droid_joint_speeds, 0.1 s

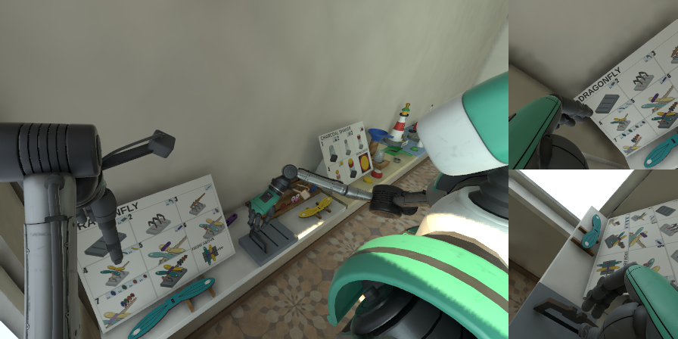R joints 45 21 -44 84 72 -73 -50, 488 7 900, 3 9 -100, 4 100 9, 12, tips 15 34 124, 24 61 125, 6 61 125, -10 40 66, -21 39 59. L joints 24 71 21 113 75 -101 15, 410 427 1203, 0 0 -100, -100 0 0, 96, tips 15 12 123, 21 -106 124, 4 -106 125, -13 -107 122, -28 -104 102. Torso joints 312. Base. Camera 54 424 1498, 65 -56 -51, -63 -77 4

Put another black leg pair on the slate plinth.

[-0.21, 0.30, 0.24, 0.26, -0.18, 0.35, 0.40, 0.86, 0.000, 0.000, 0.000, 0.000, 0.000, 0.000, 0.000, 0.000, 0.000, 0.000, 0.000, 0.000, 0.000, 0.000, 0.000, 0.00, 0.00, 0.01, -0.01, 0.00, 0.00, -0.01, 0.00, 0.000, 0.000, 0.000, 0.000, 0.000, 0.000, 0.000, 0.000, 0.000, 0.000, 0.000, 0.000, 0.000, 0.000, 0.000, -0.001, 0.000, 0.000, 0.00]
